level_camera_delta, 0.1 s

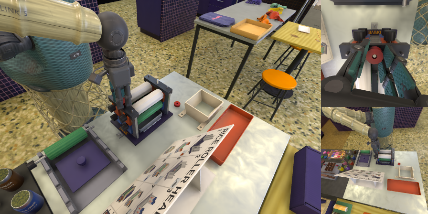R -116 396 400, 0 100 -1, -50 0 87, 29. Base. Camera 1432, 4 73 68, 100 -5 0

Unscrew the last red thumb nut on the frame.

R500501499501445501471 B500500500
